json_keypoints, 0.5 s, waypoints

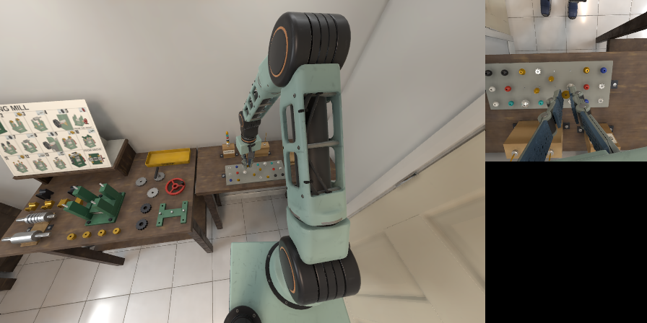R 486 101 87, 1 0 -100, -34 94 0, 15. Base. Camera -5 134 734, 62 -1 -79, -2 -100 0
{"arm": {"points": [485.0, 100.4, 207.2, 492.3, 84.5, 87.3, 480.4, 117.1, 87.2]}, "base": [0.0, 0.0, 0.000]}

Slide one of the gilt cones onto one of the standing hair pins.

{"arm": {"points": [631.5, 78.6, 334.9, 637.9, 64.4, 214.9, 627.2, 93.5, 214.9]}, "base": [0.2, 0.0, 0.000]}
